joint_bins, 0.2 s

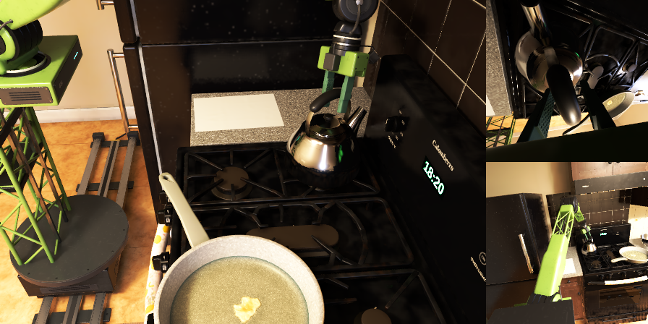R joints 21 51 72 -23 60 -36, 940 -422 207, -14 -31 -94, 48 -85 21, 46. Torso joints 786. Base. Camera 652 -1250 745, 6 77 -64, 100 -8 0

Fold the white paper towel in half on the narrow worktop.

128 128 128 128 129 128 113 128 128 128 128
